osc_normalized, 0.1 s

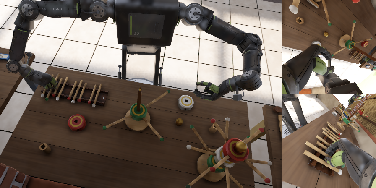R 224 -521 29, 3 18 -98, 16 97 18, 7, tips 15 37 124, 24 59 125, 6 59 125, -10 40 61, -21 39 55. L 360 248 278, -45 -87 -21, -27 -9 96, 30, tips 15 -24 124, 23 -70 126, 7 -69 125, -10 -40 66, -21 -39 60. Base. Camera 893 -44 1073, -52 3 -85, -2 100 5

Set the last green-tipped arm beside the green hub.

[0.000, -0.001, 0.009, 0.000, 0.000, 0.000, 1.00, 0.000, 0.000, 0.000, 0.000, 0.000, 0.000, 0.000, 0.000, 0.000, 0.000, 0.003, -0.008, -0.001, 0.004, -0.006, 0.000, 0.000, 0.000, 0.000, 0.000, 0.000, 0.38, 0.000, 0.000, 0.000, 0.000, 0.000, 0.000, 0.000, 0.000, 0.000, 0.000, 0.000, 0.000, 0.000, 0.000, 0.000, 0.000, 0.000, 0.000]
